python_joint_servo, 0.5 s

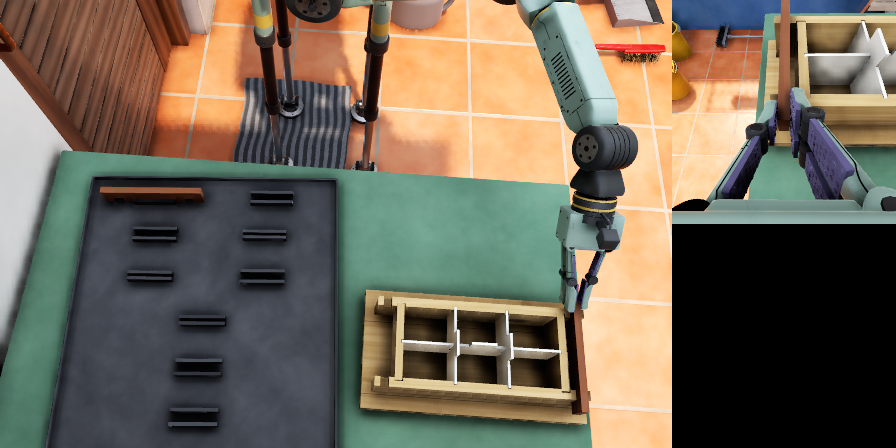R joints -87 110 100 74 50 40 24, 804 468 108, 76 1 -65, 1 -100 -1, 11. Torso joints 596. Base. Camera 1089 78 1048, -38 -1 -93, -7 100 2
arm.servo_j([-1.519, 1.924, 1.737, 1.289, 0.881, 0.690, 0.421])
arm.gripper.move(0.011)
torso.move(0.596)
base.move(0.000, 0.000, 0.000)

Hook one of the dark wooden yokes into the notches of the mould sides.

arm.servo_j([-1.519, 1.921, 1.739, 1.292, 0.884, 0.686, 0.421])
arm.gripper.move(0.038)
